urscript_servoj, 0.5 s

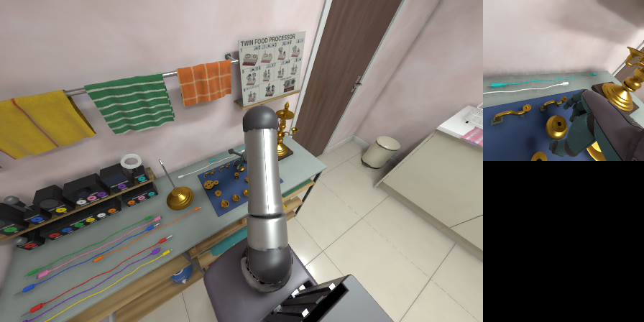R joints 28 54 0 98 -16 -13 39, 590 -235 889, 20 21 -96, 72 -69 0, 45, tips 15 6 124, 15 88 125, 6 44 74, -10 40 66, -21 39 60. Torso joints 770. Base. Camera 11 112 1655, 58 -35 -74, -52 -86 0
servoj([0.4816, 0.9364, -0.0083, 1.7152, -0.2857, -0.2215, 0.6811])
rq_move(136)
set_thumb([0.015, 0.006, 0.124])
set_index([0.015, 0.088, 0.125])
set_middle([0.006, 0.044, 0.074])
set_ring([-0.010, 0.040, 0.066])
set_little([-0.021, 0.039, 0.060])
set_torso([0.770])
set_base([0.000, 0.000, 0.0000])

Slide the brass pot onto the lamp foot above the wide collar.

servoj([0.4659, 1.0372, -0.0302, 1.6765, -0.2634, -0.2847, 0.6717])
rq_move(135)
set_middle([0.006, 0.044, 0.073])
